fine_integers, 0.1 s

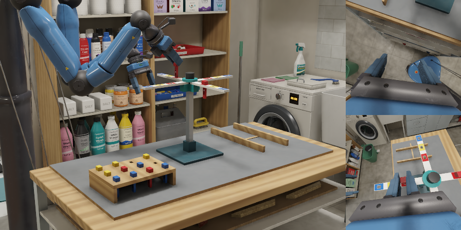R 599 -61 363, 51 49 -71, 69 -72 0, 19. L 422 196 197, 36 -16 -92, -60 -80 -9, 84. Base. Camera 843 -1802 612, -14 96 -26, 99 15 0
59930,-6136,36292,-24725,-9953,-10277,1888,42180,19631,19685,28770,-9879,6182,8438,0,0,0

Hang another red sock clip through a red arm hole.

59918,-6174,34597,-24729,-9953,-10265,888,42185,19633,19681,28770,-9879,6180,8438,2,26,1
